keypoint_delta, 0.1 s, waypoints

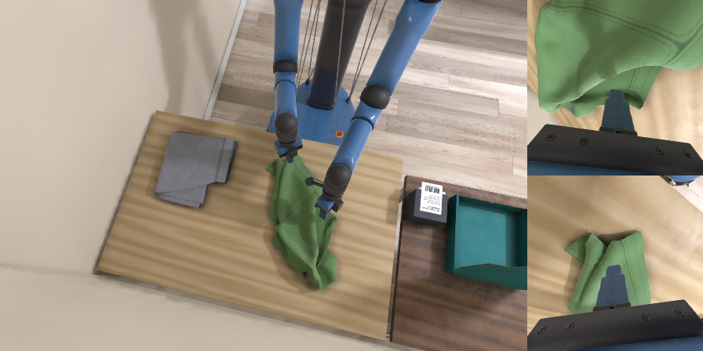R 79 1201 488, 10 98 -16, 90 -2 44, 0. L 199 1202 263, -9 93 -37, 69 32 64, 0. Base. Camera 1280, -2 94 33, 100 2 0

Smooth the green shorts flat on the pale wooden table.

R500506500500501500500501501 L499506499502500502502500502 B500499500
